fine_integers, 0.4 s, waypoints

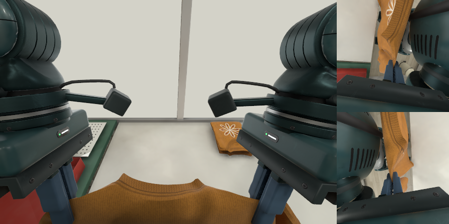R 198 -118 1139, -35 18 -92, 94 11 -33, 4. L 198 130 1146, -35 -8 -93, -94 -1 35, 3. Base. Head 0 35. Camera 117 0 1357, 82 0 -57, 0 -100 0
19826,-11772,113934,-18686,-20245,1509,387,19791,12982,114609,20162,-19743,-2869,284,0,0,0,-9,6114

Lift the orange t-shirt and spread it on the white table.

19830,-11764,108747,-18830,-20063,1732,540,19802,12967,109388,20052,-19654,-3046,501,18,2,0,-4,6113
